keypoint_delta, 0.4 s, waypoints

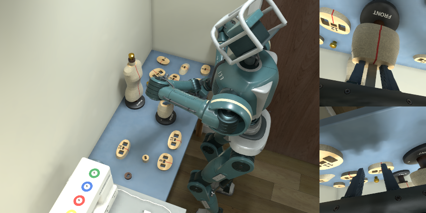R 185 1500 1307, -60 77 23, -36 0 -93, 38. L 42 1422 1191, -61 76 22, -34 0 -94, 33. Base. Camera 1567, 0 78 63, 100 0 0

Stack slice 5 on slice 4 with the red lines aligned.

R501501500497498500498498500 L520470490500500500500500500 B500500500
